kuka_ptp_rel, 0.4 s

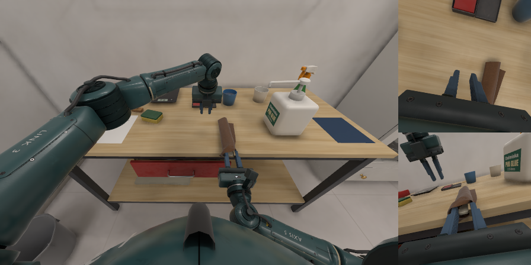R joints 9 35 -61 125 -63 -69 82, 431 -122 769, 100 -2 0, -2 -100 0, 26. L joints 92 -1 -86 53 75 -84 -126, 614 -29 846, 31 1 -95, -1 -100 -1, 24. Torso joints 234. Base. Head 0 42. Camera 113 0 1168, 74 0 -67, 0 -100 0

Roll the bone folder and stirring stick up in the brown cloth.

R: PTP_REL {A1 -1.97, A2 -0.98, A3 1.98, A4 0.01, A5 -1.06, A6 0.94, A7 9.40}
R: GRIP(20.9)
